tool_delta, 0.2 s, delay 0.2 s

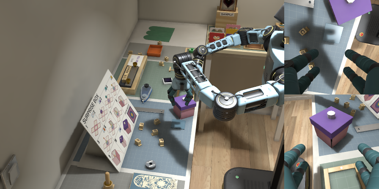R 257 1123 1682, -29 57 -77, -94 0 35, 92, tips 18 -54 131, 19 54 131, -19 54 132, -19 -54 132. L 174 1039 1443, 0 100 0, 100 0 1, 45, tips 18 31 131, 19 -30 131, -19 -30 131, -19 30 131. Base. Camera 1208, 0 57 82, 100 0 0

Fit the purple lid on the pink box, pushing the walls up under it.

done
